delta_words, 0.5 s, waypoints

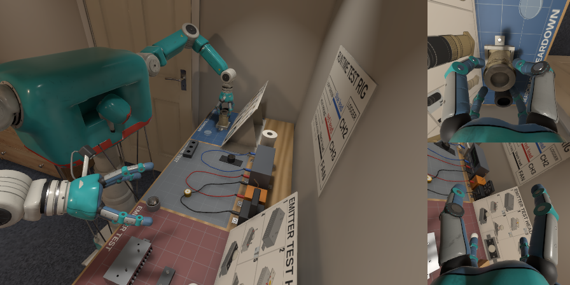R -135 353 293, 87 34 36, 42 -12 -90, 126, tips 0 -73 123, 72 0 123, 0 72 123, -72 0 123. L 95 564 1118, -1 100 0, -88 -1 -48, 64, tips 0 39 123, 39 0 123, 0 -39 123, -39 0 123. Base. Camera 664, 3 58 82, 100 -5 0

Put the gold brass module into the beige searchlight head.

R near 1 L left 23 up 43 near 80 ccw 5 close 21t500490499i488500499m500511499r513500499 B501500500
